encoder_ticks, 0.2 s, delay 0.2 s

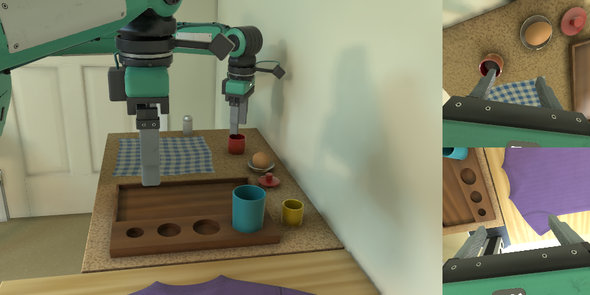R joints 129 69 -110 119 -70 98 -131, 456 -354 239, 0 0 -100, 0 -100 0, 110. L joints 87 25 -83 77 87 -96 25, 684 121 103, -1 0 -100, -46 -89 1, 71. Torso joints 516. Base. Camera 456 -858 462, 17 90 -39, 98 -17 3
3517,2836,794,3405,1248,3162,558,110,3042,2332,1104,2929,3036,961,2329,71,516,0,0,2048

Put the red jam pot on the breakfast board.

3516,2836,794,3405,1247,3162,557,110,3029,2392,1087,2932,3030,985,2249,71,516,0,0,2048
